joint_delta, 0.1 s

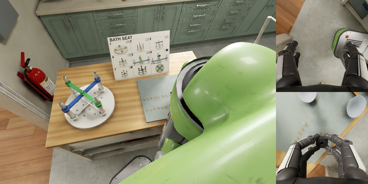R joints 62 -40 78 66 132 131 -116, 233 -491 933, -1 -1 -100, -99 -11 1, 11, tips 19 -13 146, 18 13 145, -18 13 146, -18 -13 146. L joints 70 -24 28 78 30 -99 58, 173 460 736, 0 0 -100, 14 -99 0, 126, tips 18 74 147, 18 -74 147, -18 -74 147, -18 74 147. Torso joints 797. Base. Head -40 57. Camera 84 -45 1630, 41 -35 -84, -64 -76 0

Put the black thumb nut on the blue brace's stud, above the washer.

R391487528499472532491489t499504499i500496499m500495498r500505498 B500500500
